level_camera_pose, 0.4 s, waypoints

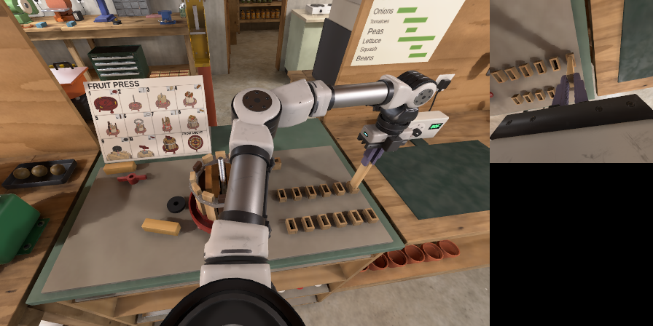R 370 437 431, 1 100 -1, 99 0 14, 11. Base. Camera 1469, 0 72 70, 100 0 0
R593609358501600499599500514011 B500500500

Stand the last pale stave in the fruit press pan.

R582590356501600500599500514000
